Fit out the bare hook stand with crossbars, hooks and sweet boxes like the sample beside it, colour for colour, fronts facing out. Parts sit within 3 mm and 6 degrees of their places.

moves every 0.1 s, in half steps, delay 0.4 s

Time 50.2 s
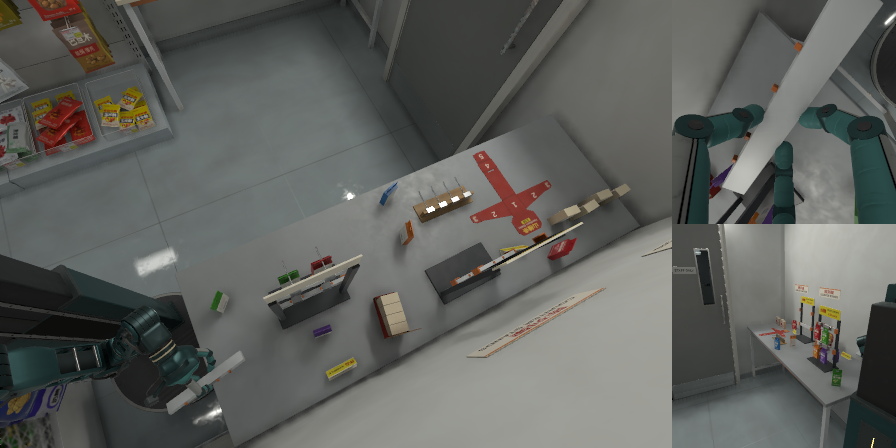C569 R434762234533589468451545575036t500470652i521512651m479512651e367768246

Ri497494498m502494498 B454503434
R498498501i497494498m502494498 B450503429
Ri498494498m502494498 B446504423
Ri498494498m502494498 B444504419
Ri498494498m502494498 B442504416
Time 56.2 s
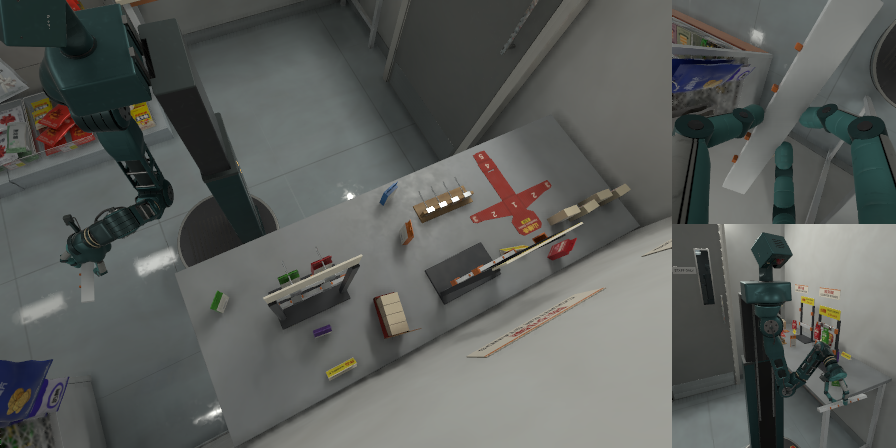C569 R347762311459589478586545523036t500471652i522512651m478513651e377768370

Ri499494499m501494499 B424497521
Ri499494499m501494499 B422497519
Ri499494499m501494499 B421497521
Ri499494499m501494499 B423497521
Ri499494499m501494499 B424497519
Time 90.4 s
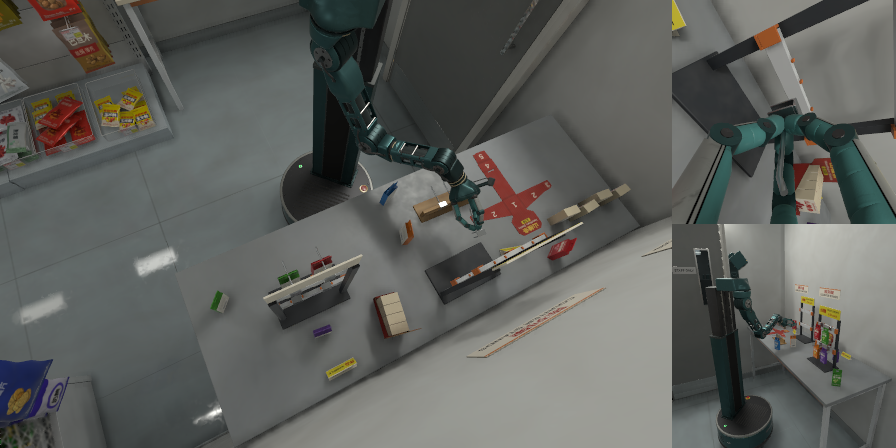C569 R638761348537531413435441451000t500492652i507504652m493504652e554756423

R518504459
hold
Rm512492492
hold
hold
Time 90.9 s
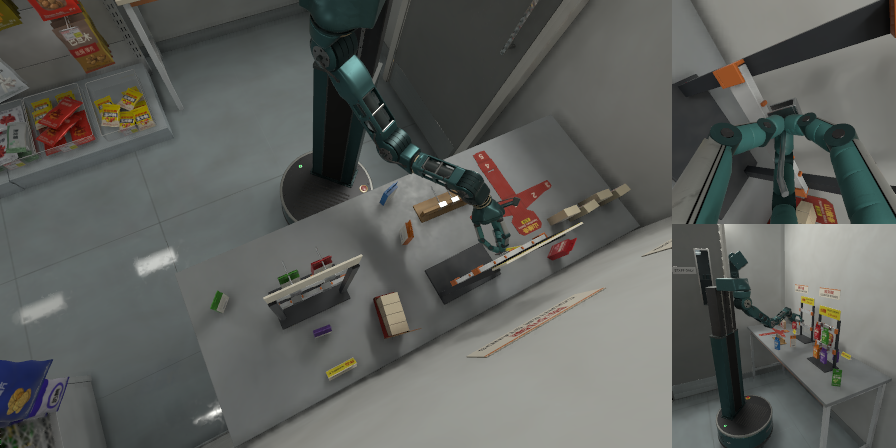C569 R650755328542542419442444441000t500492652i507504652m493504652e566737406

R498508500502502500500
R498516500504504503500
R498516500
R500512500
R500508500
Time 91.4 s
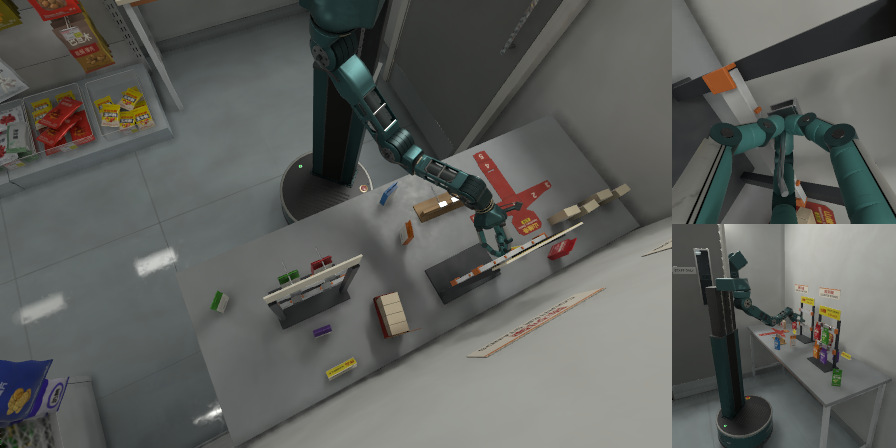C569 R651755326542542419442444441000t500492652i507504652m493504652e567735404

R500506502
R497502504m512492492
R495500507
R497500507498500498500m512492492
R497504506496500497500m512492492
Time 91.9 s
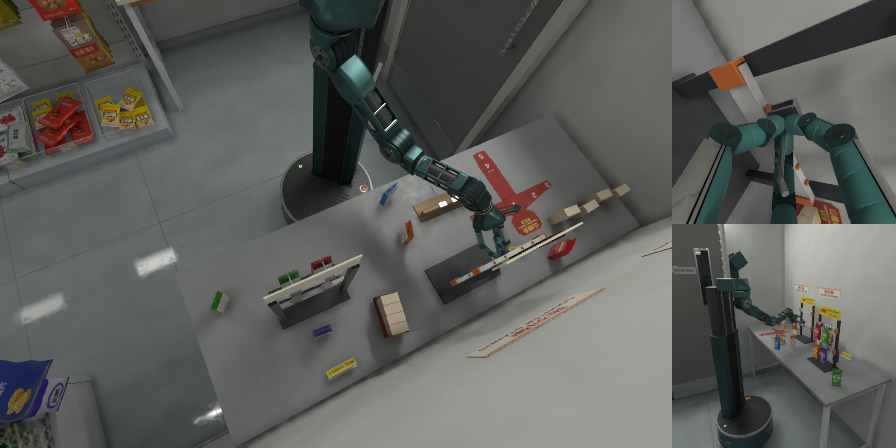C569 R651759326540543419442444441000t500492652i507504652m493504652e568734404

R500508502491500494500m512491492
R500512502485500493500m512491492
R497518504479500490500m512491492
R497518504478500488500m512491492
R497514504483500491500m512491492
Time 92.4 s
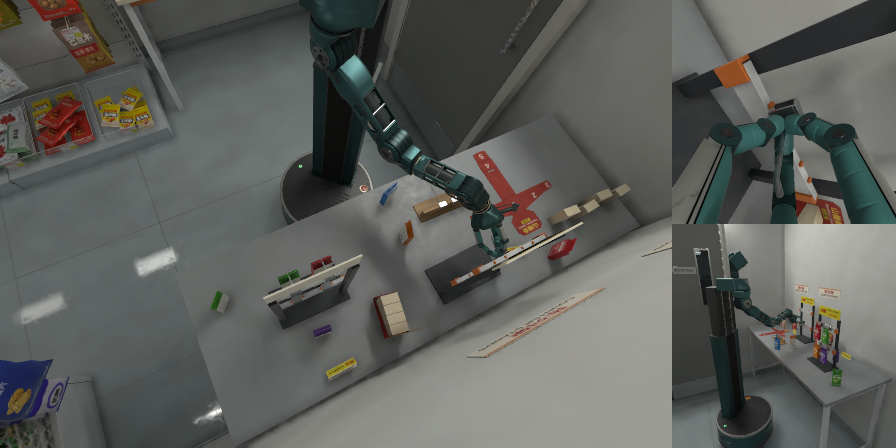C569 R650760327540542419441444442000t500492652i507504652m493504652e566737405

Rm512491492
Rm512491492
Rm512491492
R500502500m512491492
R500512500496498499500m512491492
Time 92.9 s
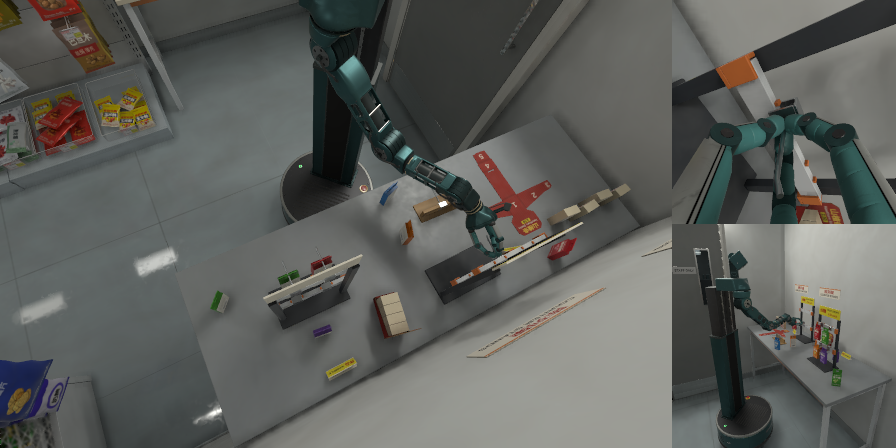C569 R650763328543526414436441451000t500492652i507504652m493504652e563744410

R500524500493498497500m512491492
R500528500493498497500m512491492
R500522500494498497500m512491492
R500512498m512491492
Rm512491491
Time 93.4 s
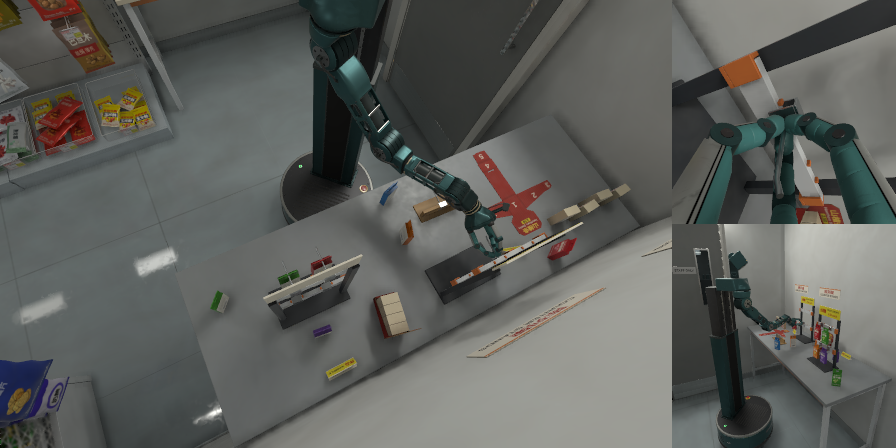C569 R650764328544523413436440452000t500492652i507504652m493504652e562744410

Rm512491492
Rm512491492
Rm512491492
Rm512491492
Rt500505497i493496496m506496496
Rt500501500i499500500m501500500
Rt500499500i501500500m499500500
Rt500498500i501501500m499501500
Rt500498499i502501499m498501499
Rt500497500i502501500m498501500
Rt500497500i503502500m497502500
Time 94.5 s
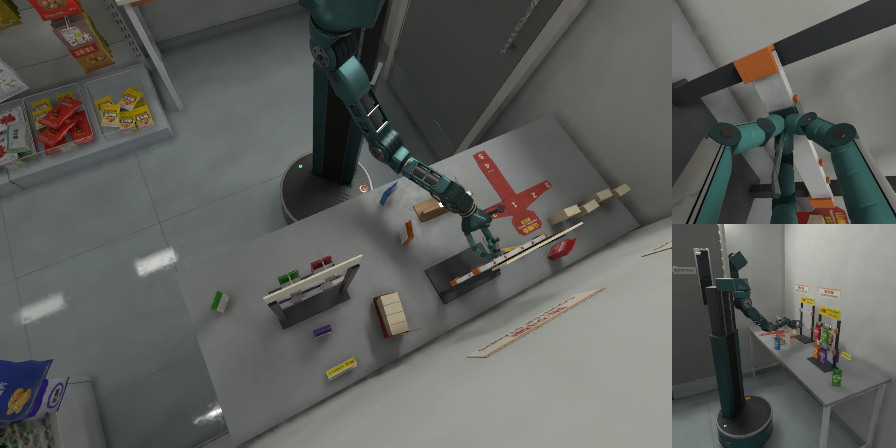C569 R650768328545520413436440453002t500491653i508505653m492505653e561746411

Ri504502500
hold
Ri503502500
R499500504
R496496509i502501501
R490492519i500500501
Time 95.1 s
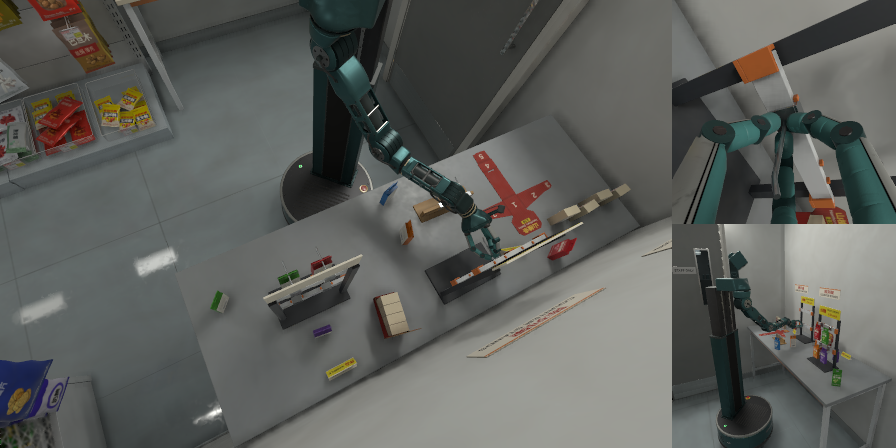C569 R650768328545520413436440453009t500487652i511507652m489506652e561745411

R484482530t500499500
R480474539
R478468541m499500500
R482476533
R491488517
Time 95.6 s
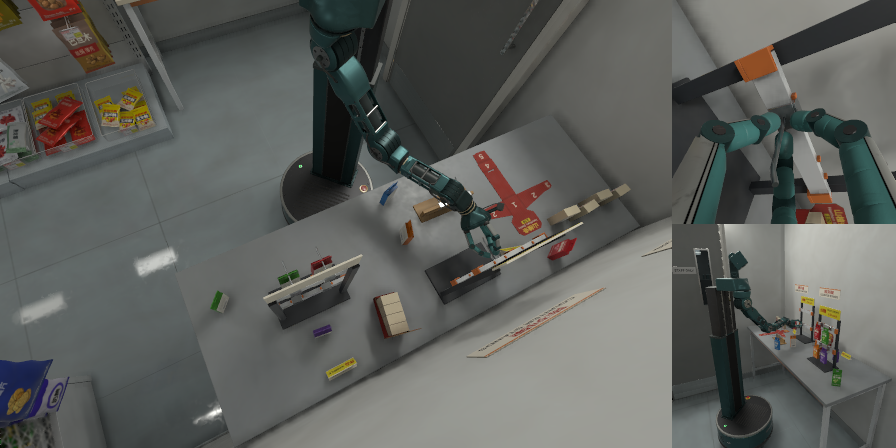C569 R649767330545520413436440453011t500487652i514508652m488507652e560747413

hold
hold
hold
hold
R489496524
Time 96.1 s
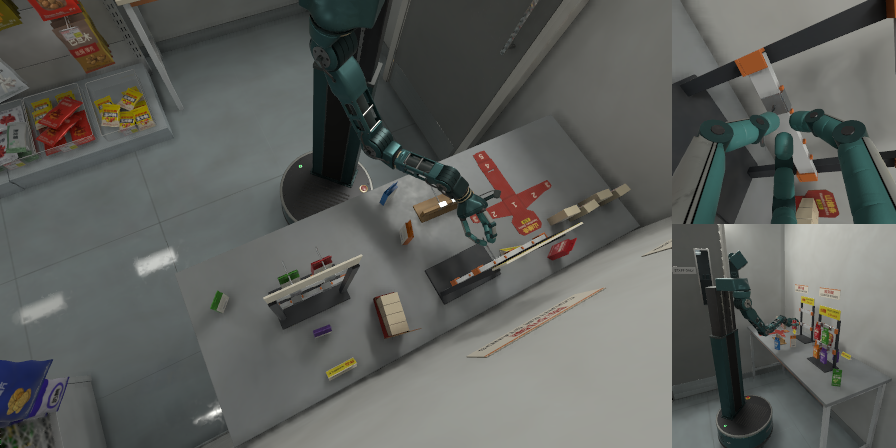C569 R645761338545520413436440453012t500486652i513507653m488507652e556753418

R481492549
R472494574498498498500
R469496588
R466506595500498498500
R468514596503498496500
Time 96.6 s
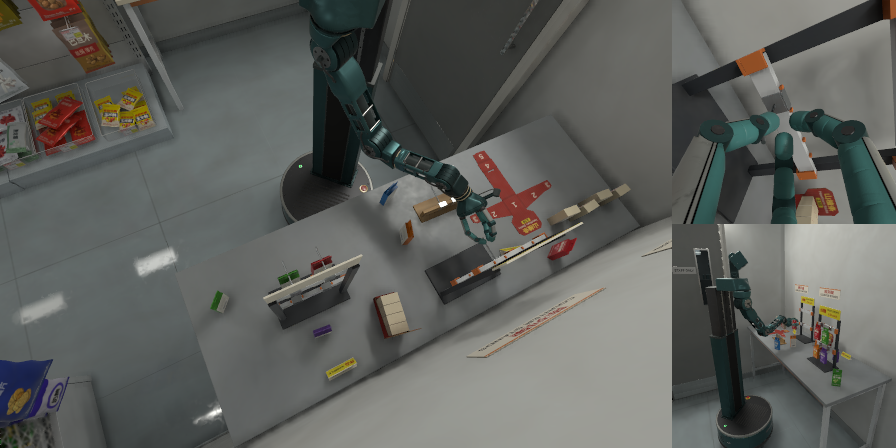C569 R644761341545520413436440453012t500486652i513507653m488507652e555754419

R465528589
R462538584506500499500
R459546580507504503500
R457548577507506503500
R455548579505506505500
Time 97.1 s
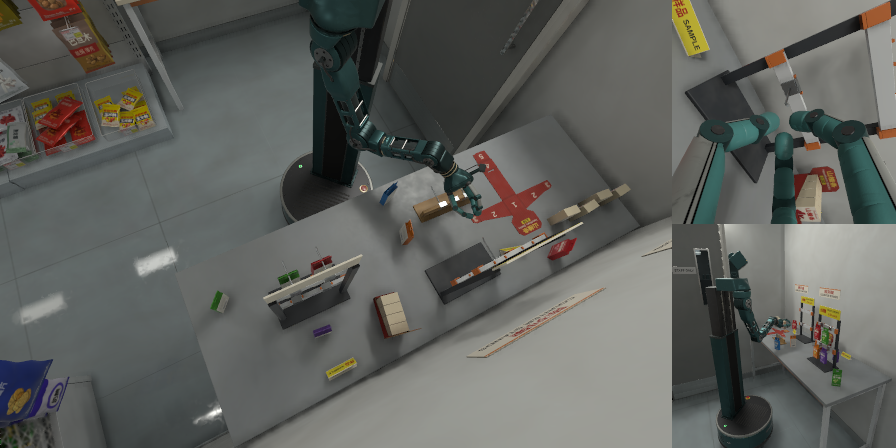C569 R636762364548519414435442451012t500486652i513507653m488507652e544763432

R455546579501506504500
R454550573497506504500
R458556559
R474556530498502502500
R493550503
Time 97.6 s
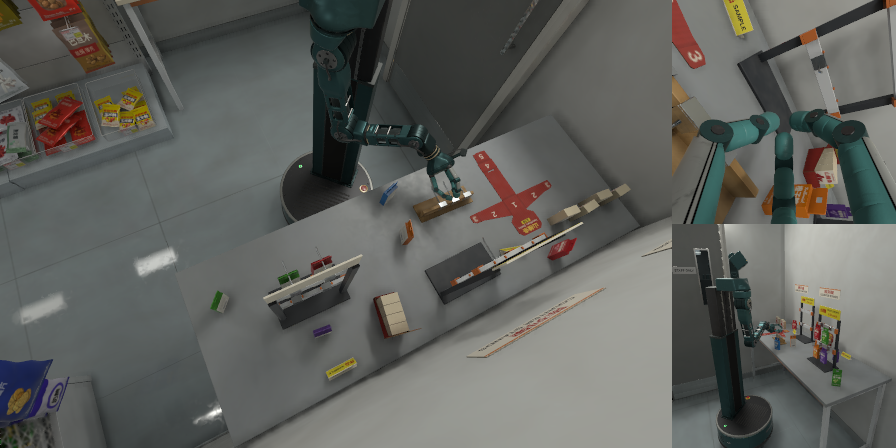C569 R625774384544525414435442450012t500486652i513507653m488507652e530769444

R501530492
hold
hold
R500500500
hold
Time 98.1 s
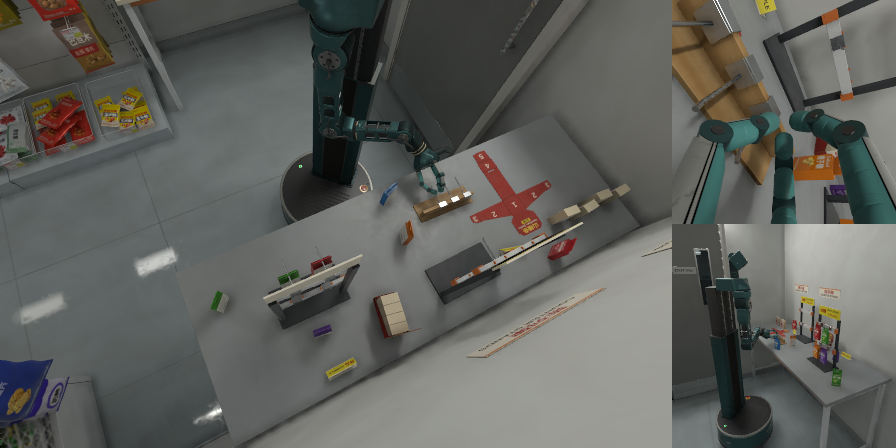C569 R618787393541524412435440453012t500486652i513507653m488507652e518770449

R502502498
R506516489
R510532481
R510538479498500500500
R510532481
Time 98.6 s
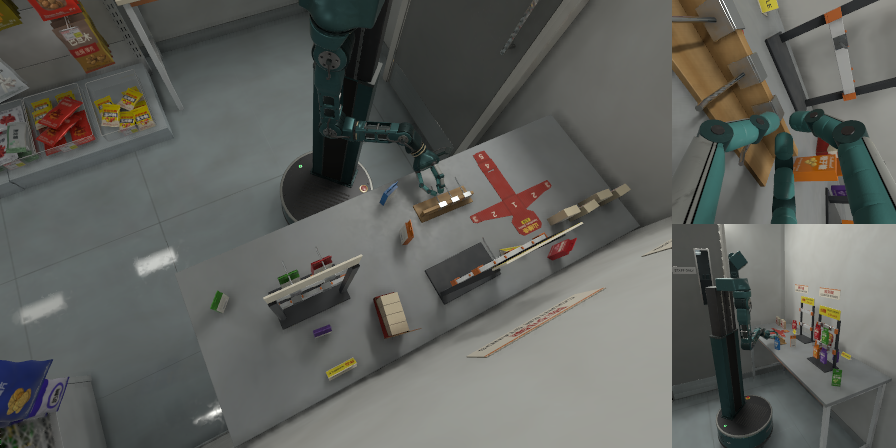C569 R618788393541524412435440453012t500486652i513507653m488507652e518771448

R507524487
R504516491
hold
hold
hold
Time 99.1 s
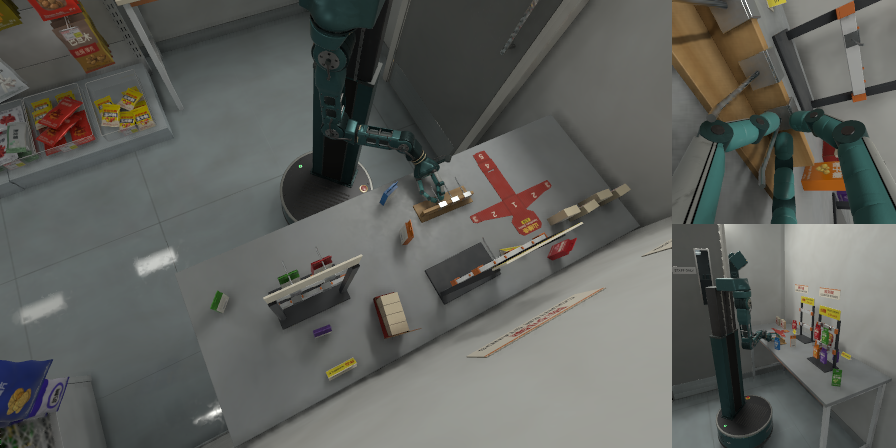C569 R620795389541523412435440454012t500486652i513507653m488507652e521770448

Rt500504500i496497500m504498500
hold
Rt500504500i495497500m504498500
Rt500504500i495497500m504498500
Rt500504500i495497500m504498500
Rt500499500i499500499m502499500
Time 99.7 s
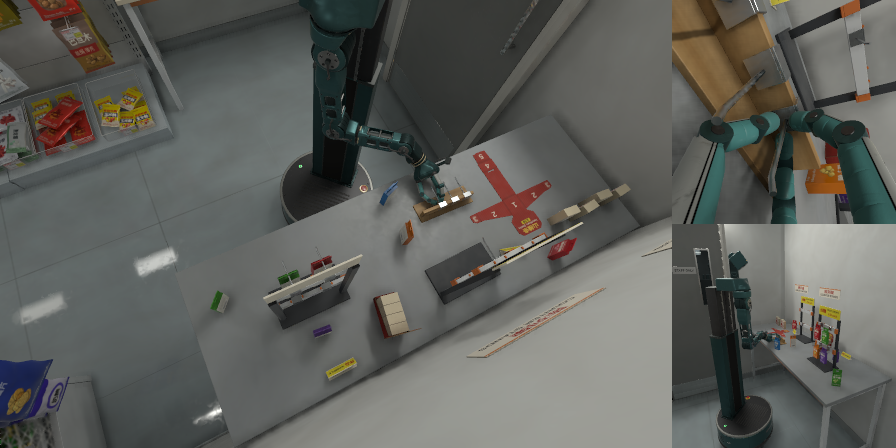C569 R620796388541523412435440454011t500487652i512507653m488507652e521770447

Rt500504498i494496496m505497497
Rt500508495i489493492m510494493
Rt500510495i487493492m512493492
Rt500507496i490494494m509495494
Rm508495495
hold
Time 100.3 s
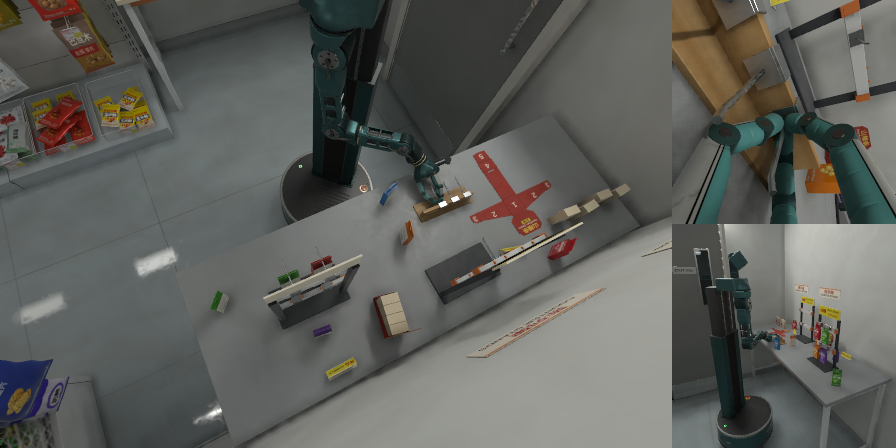C569 R620796388541523412435440454002t500490653i508505653m492504653e521770447

hold
R500498500496500499500
R500496500493500497500
R500490502491500494500
R500484500489500494500
R500478500487500493500
R500476502487500493500
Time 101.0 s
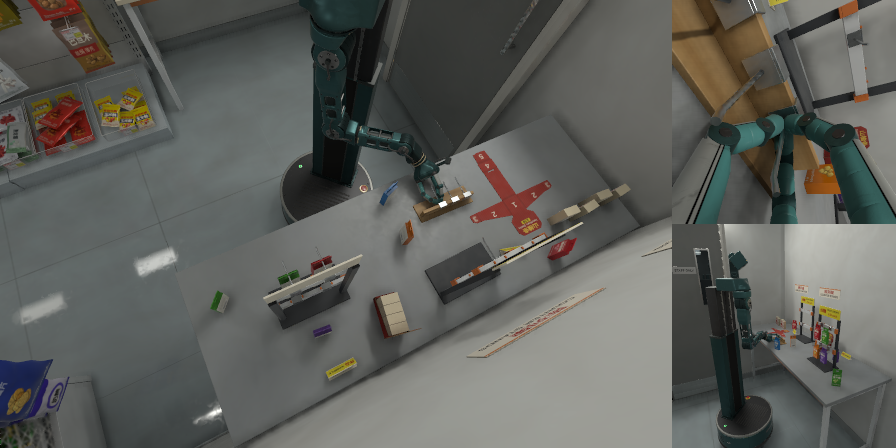C569 R620796388541521412434440455000t500491652i507504652m493504652e521770447

R500470502489500496500
R500466500491500496500
R500458500493500497500
R501450496498502500500
R502434480504504501500
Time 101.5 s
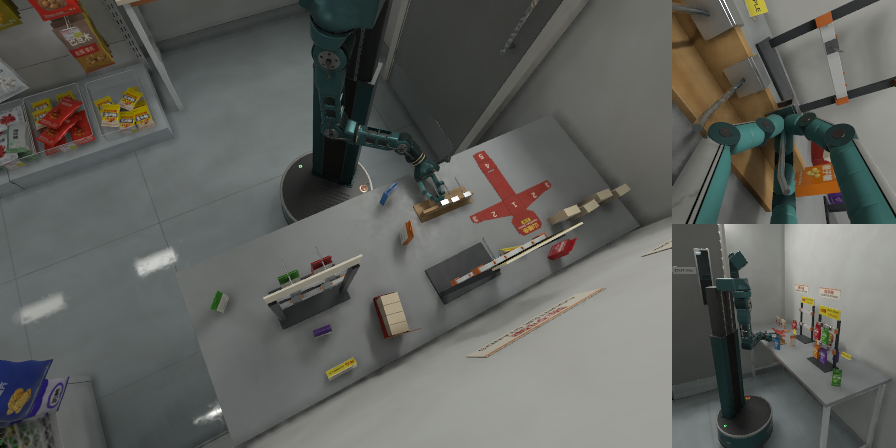C569 R621791388542510410431439461000t500491652i507504652m493504652e520770448

R504422458509508504500
R507432430515508507500
R511450410519508508500t500507496i491493494m509494494
R513464399519506510500t500508496i489493493m510493493
R513466399514506511500t500509495i488492492m512493492
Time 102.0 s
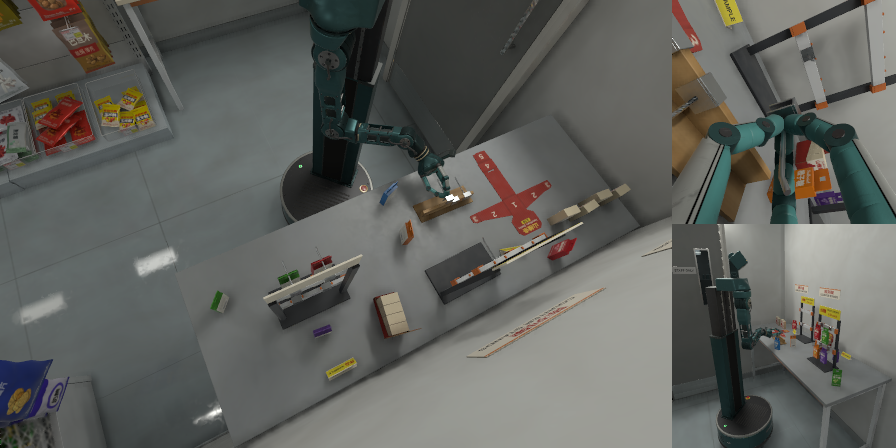C569 R621778385541508409430439463000t500491652i507504652m493504652e521770448

R511464398510502510500t500510495i487491492m512492492
R509464400508500510500t500508496i489493493m510494494
R507464400510498510500t500507496i491493494m508494494
R507464400512496510500t500507497i492494495m508495495
R507464398515492507500i492494495m508495495
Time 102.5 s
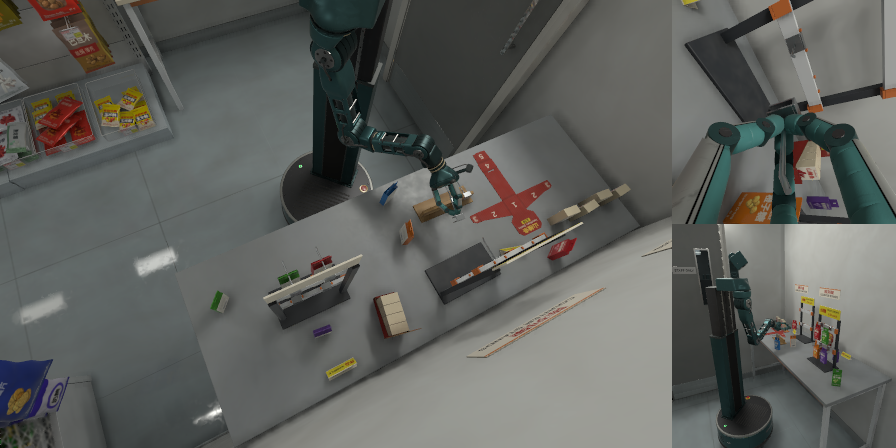C569 R623766362534524409433439459000t500492652i507504652m494504652e536767438

R507468398516488503500i492494495m508494495
R511474396514488499500t500508496i491493494m509494495
R517482399513490496500t500509495i489492493m510493493
R517492418509494498500i488492492m511492492
R517502442t500510495i488491492m512492492
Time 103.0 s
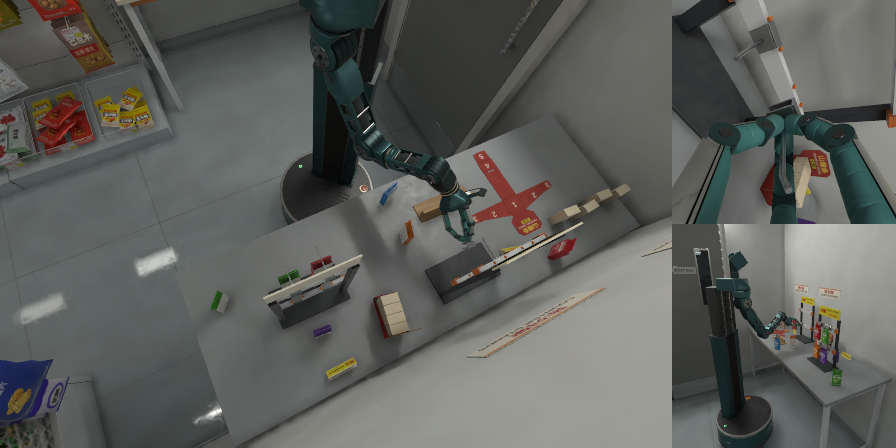C569 R625758336536536414439439449000t500492652i507504652m493504652e549757419

R511506472i488491492m512492493
Ri488491492m512492493
Rt500508496i490492493m510493494
Rt500507497i492493495m508494495
R500500502500500498500i492493495m508494495
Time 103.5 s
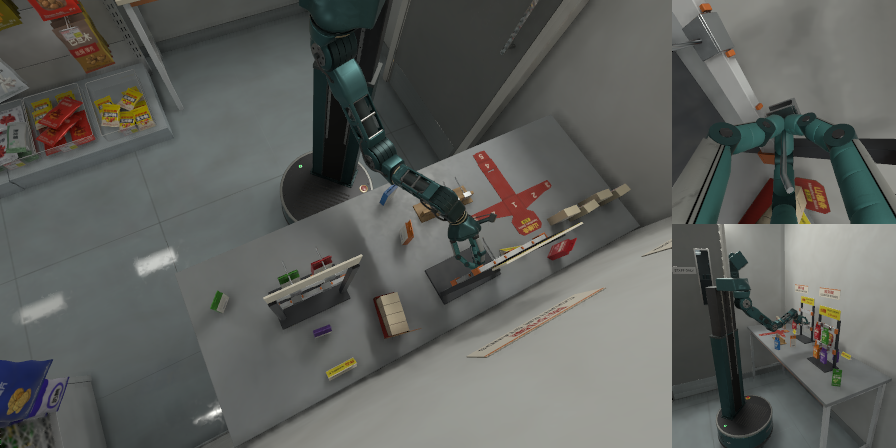C569 R629756315541542419442444441000t500492652i507504652m493504652e555742400

R500506502500498498500t500507496i492493495m508494495
R498512502500498498500i491493494m508494495
R498514500500498498500i491493494m508494495
R498512500i491493494m508494495
R498508500i491493494m508494494
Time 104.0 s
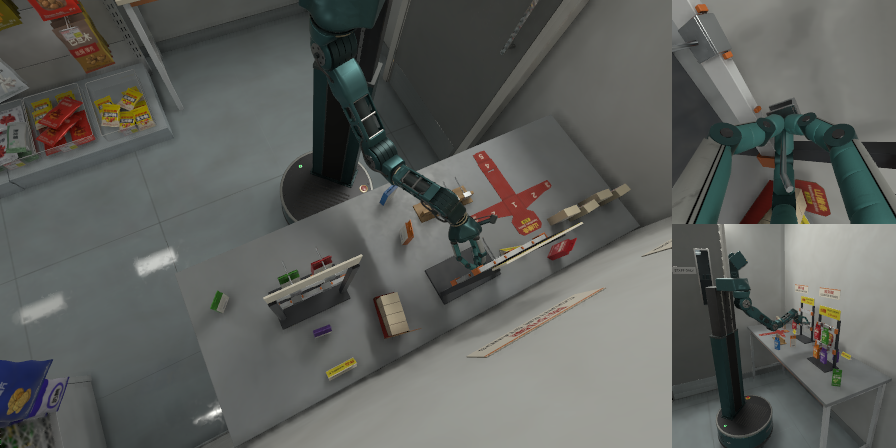C569 R630756315542542419442444441000t500492652i507504653m493504652e555741400

R500506502i492493495m508494495
R497502504i492493495m508494495
R497502507i492493494m508494495
R497500507498500500500i491493494m508494495
R499502506494500497500i492493494m508494495
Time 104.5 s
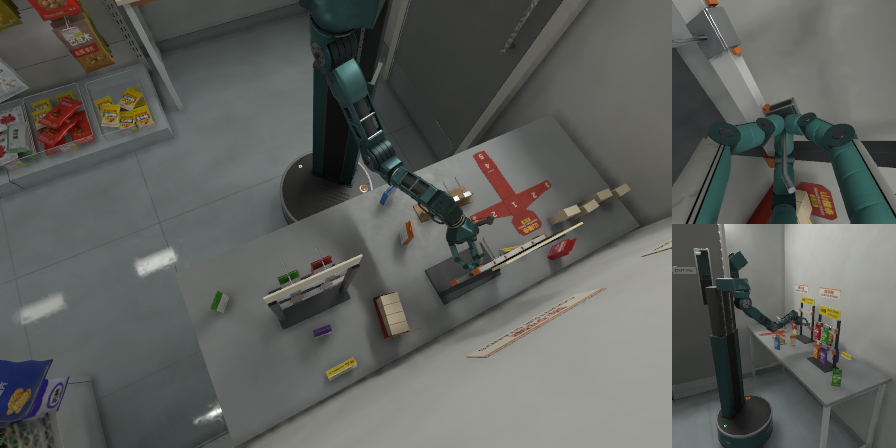C569 R629759315543542420442445440000t500492652i507504653m493504652e554742400

R499506504489500494500i492493495m508494495
R497512504485500493500i492493495m508494495
R497518504479500490500i492493495m508494495
R497518504478500488500i492493495m508494495
R497514504485500491500i491492494m508494494
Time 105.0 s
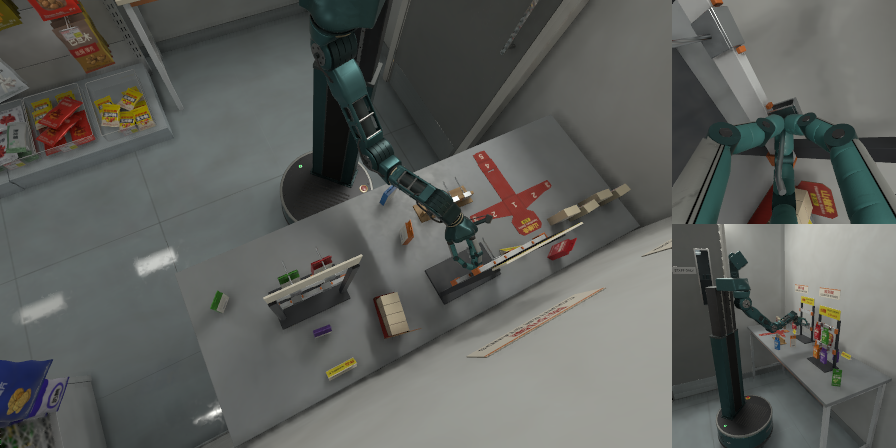C569 R629759316543539419441444442000t500492652i507504652m493504652e553744401

Ri492493495m508494495
Ri492493495m508494495
Ri492493494m508494495
R500502500498500500500i492493494m508494495
R500514502494500499500i492493495m508494495
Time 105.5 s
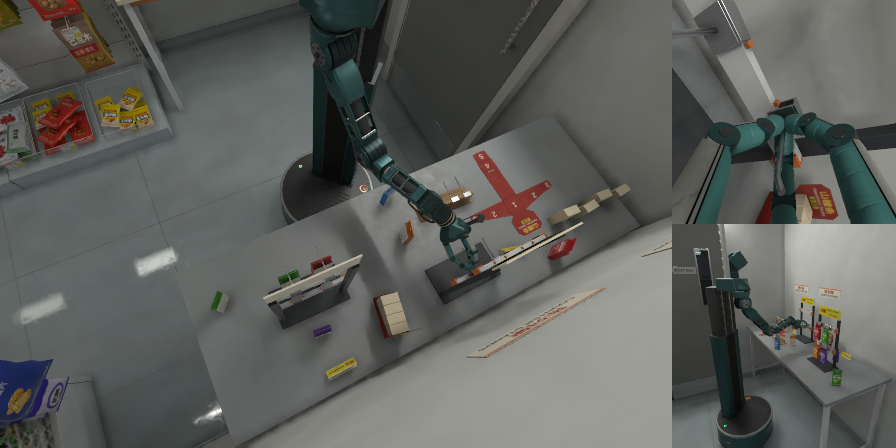C569 R628762317546523414437441450000t500492652i507504652m493504652e549751407

R500526502491498496500i492493495m508494495
R500528502491498496500i492493495m508494495
R498522500494500497500i492493495m508494495
R500512500i492493495m508494495
Ri492493495m508494495
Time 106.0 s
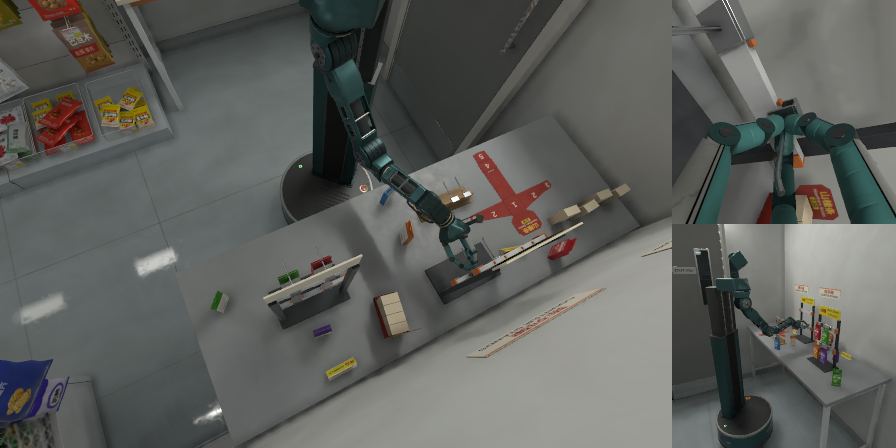C569 R628764317546521414436440452000t500492652i507504652m493504652e549751408

Ri492492494m508494495
Ri492492494m508494495
Rt500505497i494494496m506495496
Rt500502499i498498499m502498499
Rt500499500i501500500m499500500
Rt500499500i501501500m499501500
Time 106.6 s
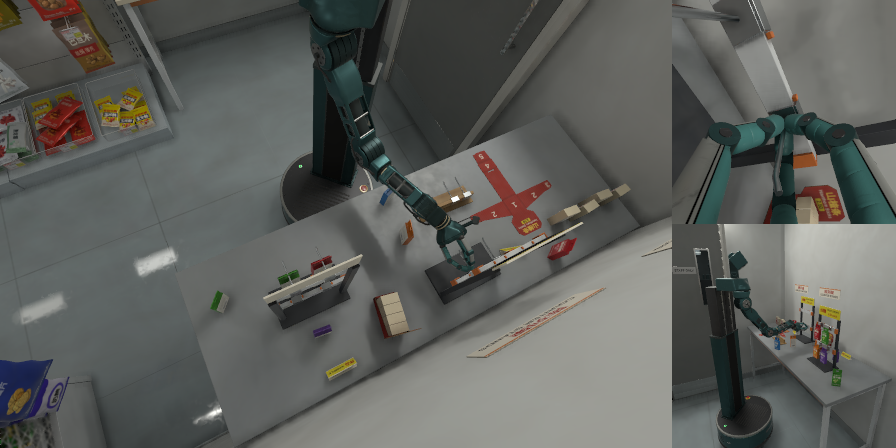C569 R628768317547517413435440453000t500492652i507504652m493504652e548753409

Rt500498500i502501500m498501500
Rt500498500i502501500m498501500
Rt500497500i503502500m497502500
R500500500
Rt500498500
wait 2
R497498506
R493494513m499500500
R487486526
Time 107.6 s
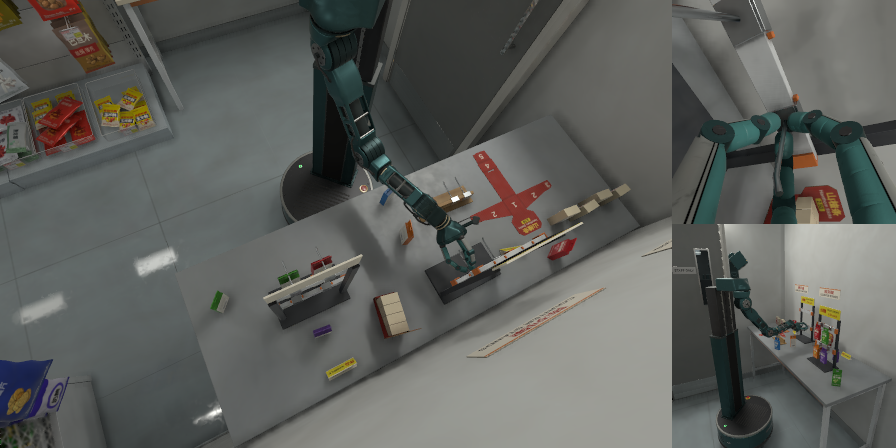C569 R628768317547517413435440453010t500486652i512507653m488507652e548753409

R481478535
R478472541
R478472539
R487480526
hold
R500500500
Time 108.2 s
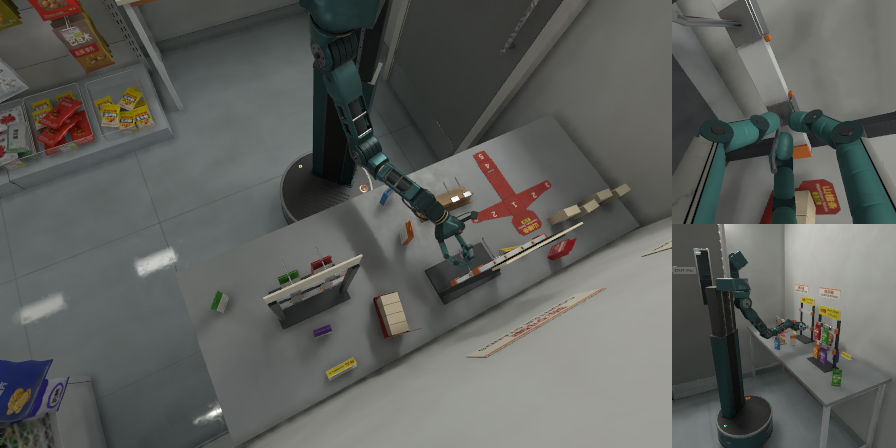C569 R626765322547517413435440453011t500486652i512507653m488507652e545756413

hold
hold
hold
R493496527
R486494554500500502500
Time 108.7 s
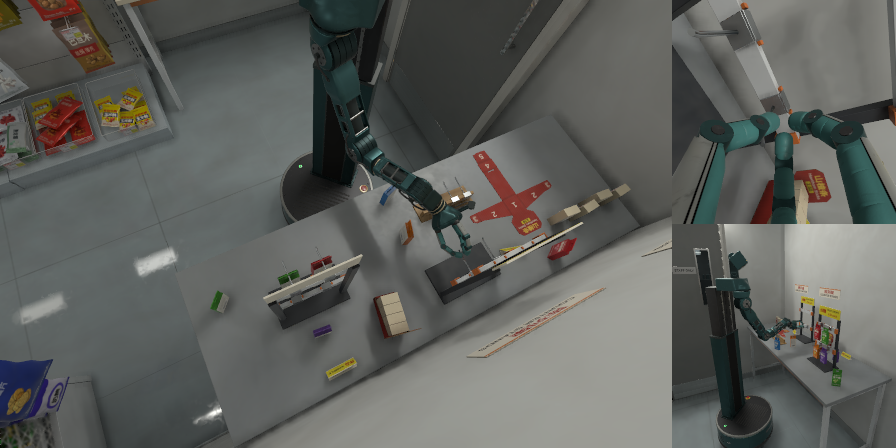C569 R623761327547517413435440453011t500486652i512507653m488507652e543759417

R490500586503502507500t500499500
R499508602506506509500
R512520612508508510500
R516528609507506507500
R514532608505504505500
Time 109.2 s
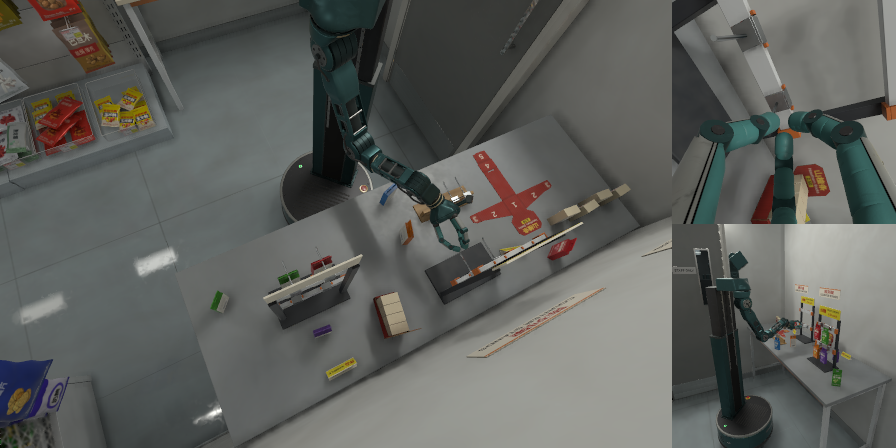C569 R622761334547518413436439453011t500486652i512507653m488507652e541761420

R508534607504502503500
R506534609
R506536609502500498500
R510536608
R513536606500502498500
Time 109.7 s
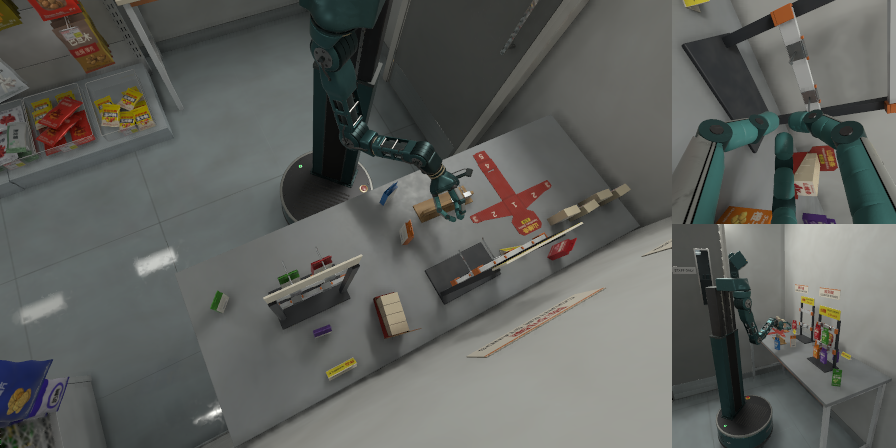C569 R624767362541526412438438453012t500485652i512507653m488507652e538766434

R517544603499502496500
R520552591497502493500
R519556552
R515550515
R509532496500498498500
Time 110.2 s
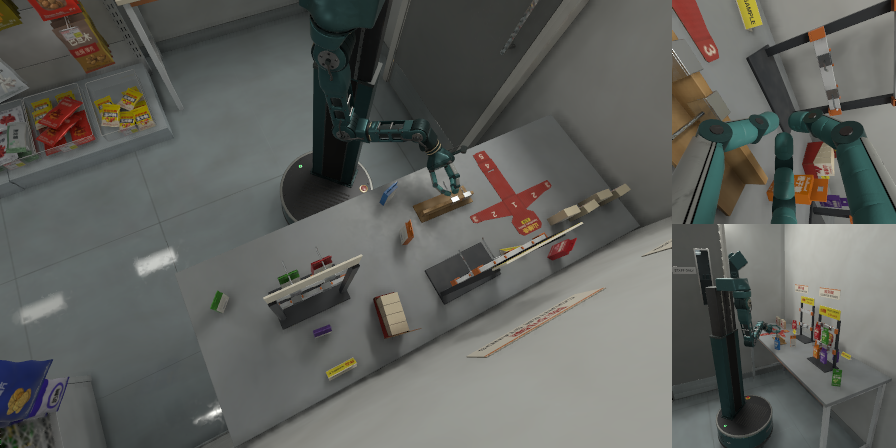C569 R627776390540526412436439453012t500485652i512507653m488507652e531769445

hold
R500502500
hold
R500502500
R504516489
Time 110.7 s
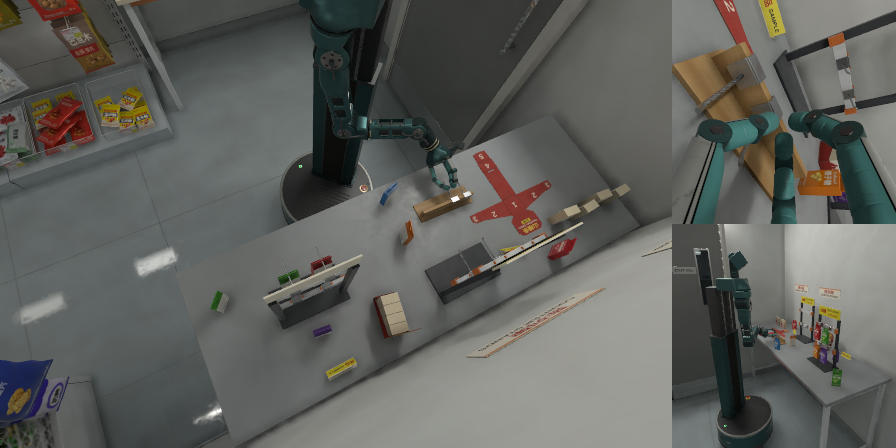C569 R630788399541523412434440454012t500485652i512507653m488507652e530769448

R508532479
R510534478
R510532481
R507524487502500500500
R504516491
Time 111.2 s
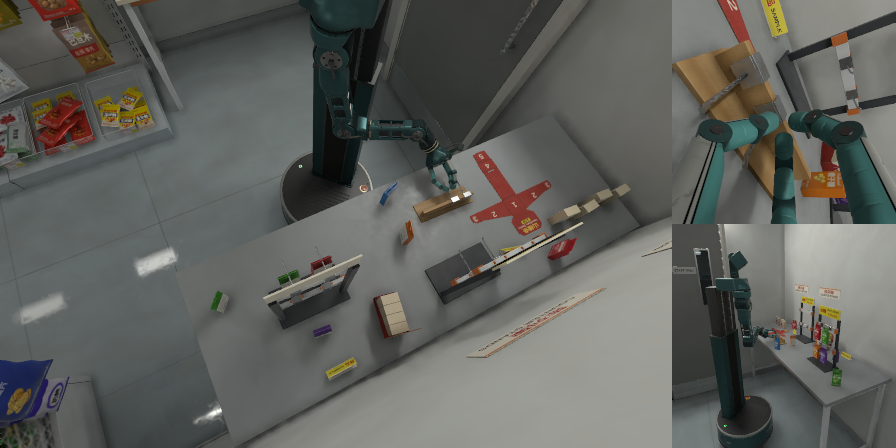C569 R631790398541524412435440454012t500485652i512507653m488507652e530769448

hold
hold
hold
Rt500504500i495497500m504498500
hold
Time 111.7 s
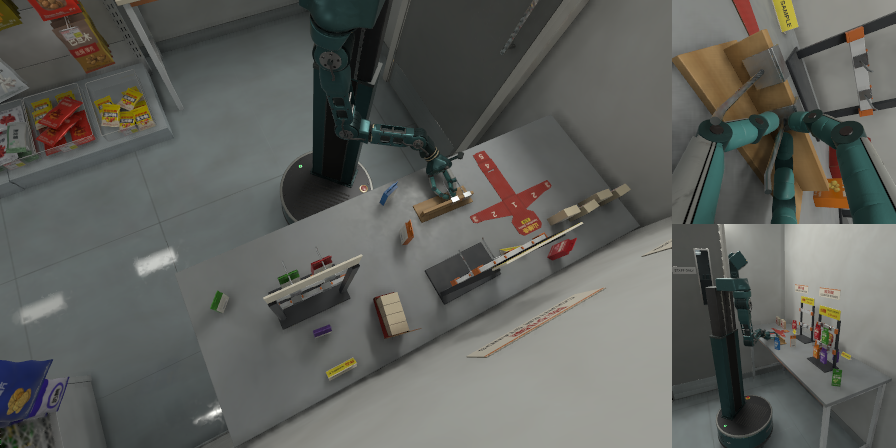C569 R633796394541524412435440453012t500485652i512507653m488507652e532769447

Rt500504500m504498500
Rt500504500i495497499m504498500
Rt500504500m504498500
Rt500501499i497498498m502499498
Rt500505497i492496495m507496495
Rt500509495i487493492m512493492
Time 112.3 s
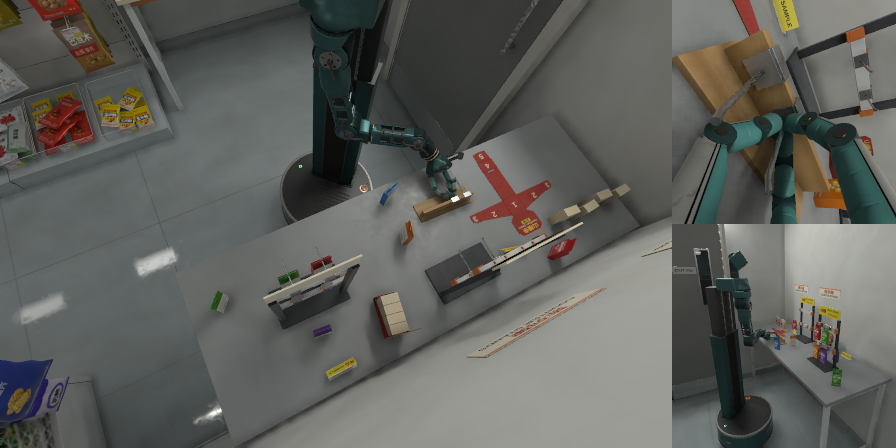C569 R633796394541524412435440453004t500489652i508505653m491505652e532769446

Rt500510494i486492491m513492491
Rm513493492
Ri488493492
Rt500509495
hold
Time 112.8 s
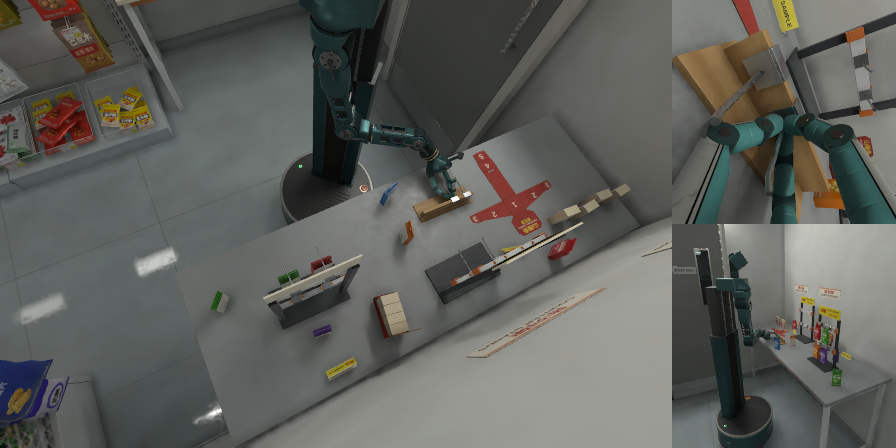C569 R633796394541524412435441453000t500491652i506503652m493504652e532769446

R500500500498500500500
R500498500494500499500
R500492502491500496500
R500486502489500494500
R500482502487500493500
R500478500487500493500
R500472500487500493500
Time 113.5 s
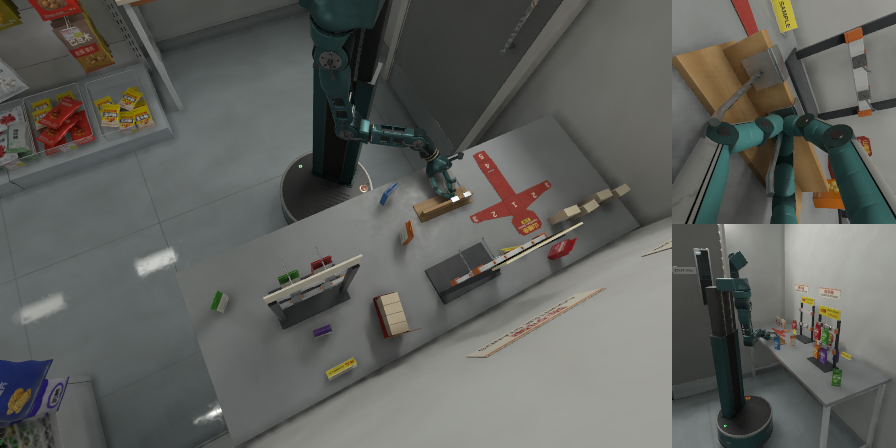C569 R633796394541523412434440454000t500491651i505503652m493504652e532769447

R500468500489500494500
R500462500493500497500
R500456500
R501438492500504500500
R506414477504508503500
